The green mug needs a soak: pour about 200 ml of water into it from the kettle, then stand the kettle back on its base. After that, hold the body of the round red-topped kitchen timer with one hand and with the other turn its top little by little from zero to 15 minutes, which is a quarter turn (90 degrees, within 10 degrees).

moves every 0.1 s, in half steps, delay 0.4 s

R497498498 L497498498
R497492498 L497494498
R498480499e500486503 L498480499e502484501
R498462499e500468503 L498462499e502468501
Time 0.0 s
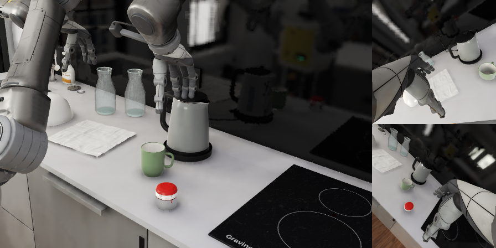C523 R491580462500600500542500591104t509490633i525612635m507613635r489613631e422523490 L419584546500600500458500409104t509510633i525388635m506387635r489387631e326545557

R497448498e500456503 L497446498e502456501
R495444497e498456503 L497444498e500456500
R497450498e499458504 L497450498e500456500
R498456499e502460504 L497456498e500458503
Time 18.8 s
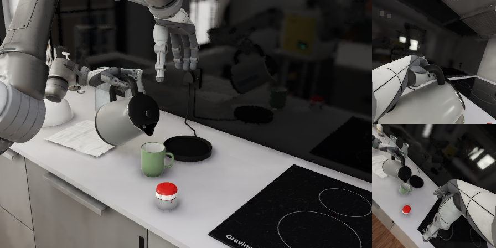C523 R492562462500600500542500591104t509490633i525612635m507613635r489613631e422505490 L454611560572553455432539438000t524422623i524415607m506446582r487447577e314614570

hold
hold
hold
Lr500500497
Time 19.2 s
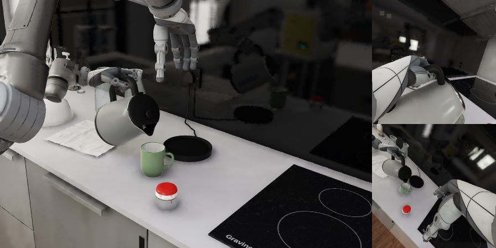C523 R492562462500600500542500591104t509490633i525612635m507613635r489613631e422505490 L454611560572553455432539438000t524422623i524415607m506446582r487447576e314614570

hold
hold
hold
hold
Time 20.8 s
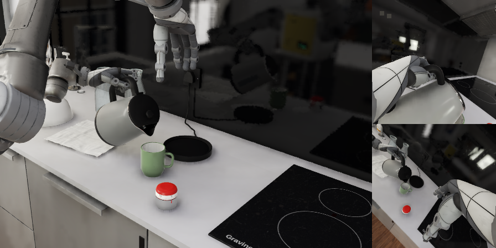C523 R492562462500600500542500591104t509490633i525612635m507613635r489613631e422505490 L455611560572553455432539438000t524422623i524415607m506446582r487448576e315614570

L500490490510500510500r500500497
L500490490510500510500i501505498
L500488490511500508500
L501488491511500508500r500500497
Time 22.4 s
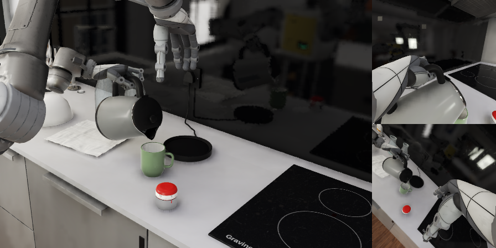C523 R492562462500600500542500591104t509490633i525612635m507613635r489613631e422505490 L459609555561571466426538445000t524421623i525415606m506446581r487449576e322597573

L499486494510500507500
L499488494510500507500
L500486493510500507500i500506498
L500486493509500509500
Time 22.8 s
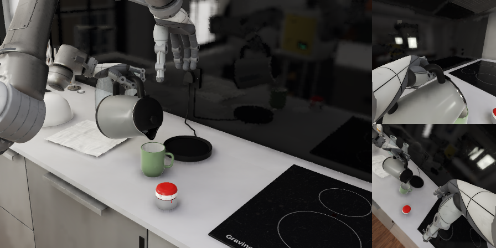C523 R492562462500600500542500591104t509490633i525612635m507613635r489613631e422505490 L459609555559574468424537446000t524421622i525415606m506446581r487449576e324594573

L500486493509500509500
L497486493510500507500
L497488493510500507500
L499488494510500507500
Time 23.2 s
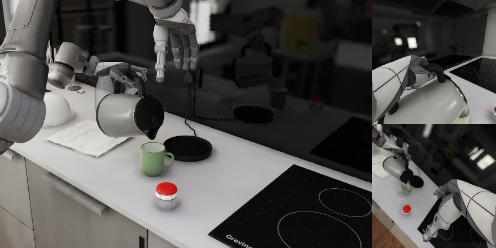C523 R492562462500600500542500591104t509490633i525612635m507613635r489613631e422505490 L460608554556577471423537448000t524421622i525415605m506446581r487449576e326590573

L499488494
L499488494508500506500
L496488495
hold
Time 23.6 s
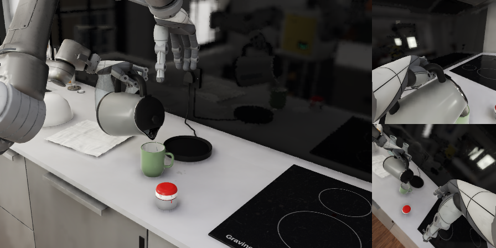C523 R492562462500600500542500591104t509490633i525612635m507613635r489613631e422505490 L461608553554580474422536449000t524420622i525415605m506446581r487449576e328586573

L495490497505500503500r500499496
hold
hold
hold
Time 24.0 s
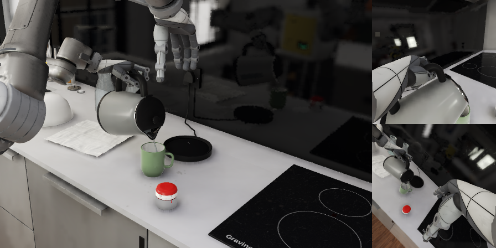C523 R492562462500600500542500591104t509490633i525612635m507613635r489613631e422505490 L462607552552582475421535450000t524420622i525415605m506446581r487450576e329585573

Lr500499496
hold
hold
hold
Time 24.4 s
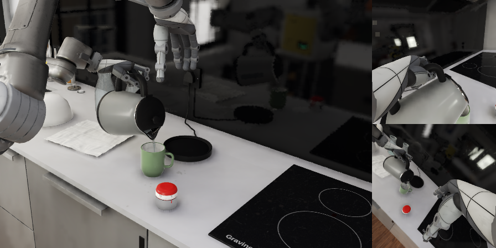C523 R492562462500600500542500591104t509490633i525612635m507613635r489613631e422505490 L462607552552582476421535450000t524420622i525415605m506447581r487450576e329584573

hold
hold
hold
hold
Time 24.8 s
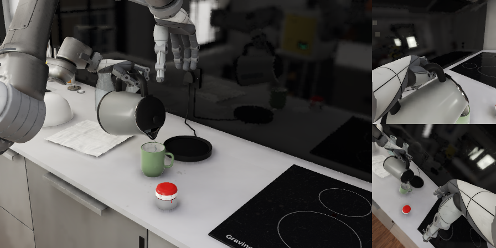C523 R492562462500600500542500591104t509490633i525612635m507613635r489613631e422505490 L462607552552582476421535450000t524420622i525415605m506447581r487450575e329584573

hold
hold
hold
hold
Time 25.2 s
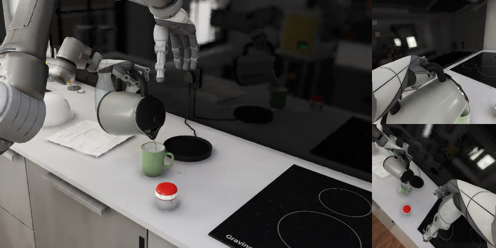C523 R492562462500600500542500591104t509490633i525612635m507613635r489613631e422505490 L462607552552582476421535450000t524420622i525415605m506447581r487450575e329584573

hold
hold
hold
hold
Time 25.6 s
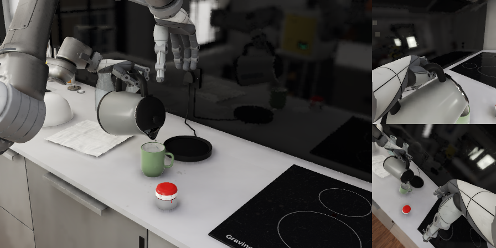C523 R492562462500600500542500591104t509490633i525612635m507613635r489613631e422505490 L462607552552582476421535450000t524420622i525415605m506447581r487450575e329584573

hold
hold
hold
L494490498505500503500
